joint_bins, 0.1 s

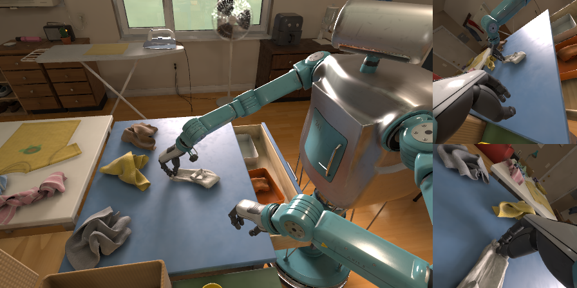R joints 70 6 -57 58 21 -74 55, 677 -88 135, -3 0 -100, 98 -20 -3, 0, tips 16 39 125, 21 52 126, 5 49 125. L joints 68 70 -67 121 78 -47 -1, 468 225 211, 6 -6 -100, -65 75 -8, 22, tips 15 -28 124, 21 -66 126, 4 -65 125. Torso joints 250. Base. Camera 607 553 785, -12 -77 -63, -99 15 1

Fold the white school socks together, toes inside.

128 128 128 128 128 127 128 1 128 128 128 128 128 128 128 128 128 128 128 128 128 128 128 128 59 128 128 128 128 128 128 128 128 128 128 128 128 128
